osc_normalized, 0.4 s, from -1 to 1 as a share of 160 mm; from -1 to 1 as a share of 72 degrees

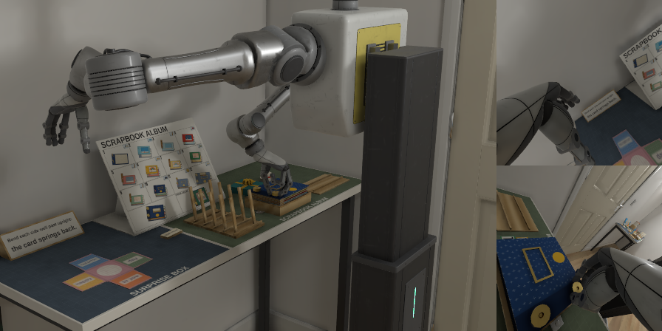R 414 -229 74, 0 0 -100, -85 -52 0, 17, tips 16 35 134, 26 68 135, 7 68 135, -11 44 68. L 574 420 338, 0 0 -100, -100 0 0, 104, tips 9 10 133, 25 -112 135, 6 -113 135, -11 -113 131. Base. Camera -759 1417 766, 59 -76 -29, -79 -62 0

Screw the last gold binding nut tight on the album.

[0.000, -0.010, -0.002, 0.000, -0.006, -0.634, 0.97, -0.005, -0.024, 0.009, 0.000, 0.000, 0.000, -0.002, 0.000, 0.004, 0.000, 0.006, -0.023, 0.000, 0.000, 0.000, 0.000, 0.000, 0.000, -1.00, 0.000, 0.000, 0.000, 0.000, 0.000, 0.000, 0.000, 0.000, 0.000, 0.000, 0.000, 0.000, 0.000, 0.000, 0.000]
